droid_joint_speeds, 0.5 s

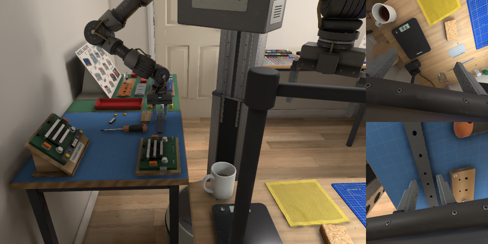R joints 43 39 -120 120 -46 -60 -63, 166 -246 33, 0 0 -100, 63 -78 0, 36. L joints -42 132 17 127 -46 6 152, 398 412 363, 0 0 -100, 0 100 0, 110. Torso joints 926. Camera 998 479 590, -72 -51 -47, -59 81 2

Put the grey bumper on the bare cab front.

[-0.05, -0.01, -0.01, -0.11, 0.17, 0.03, -0.17, 1.00, 0.00, 0.00, 0.00, 0.00, 0.00, 0.00, 0.00, 0.00, 0.000]
